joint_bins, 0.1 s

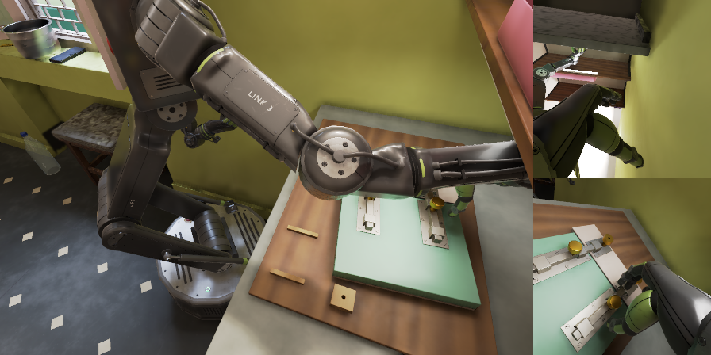R joints 45 57 -24 51 92 -98 -93, 458 -498 893, -1 -1 -100, 23 97 -1, 60, tips 15 9 124, 24 84 125, 6 84 126, -10 40 66, -21 39 59. L joints -5 34 -80 71 -133 -101 25, 228 188 798, 62 28 73, -45 89 3, 96, tips 15 12 123, 21 -106 124, 4 -106 125, -13 -107 122, -28 -104 102. Torso joints 432. Base. Camera -2 -711 1344, 24 65 -72, 92 -38 -3

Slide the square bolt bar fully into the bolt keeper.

118 137 135 148 135 132 141 160 128 128 128 128 128 128 128 128 128 128 128 128 128 128 128 128 128 128 128 128 128 128 255 128 128 128 128 128 128 128 128 128 128 128 128 128 128 128 128 128 128 128
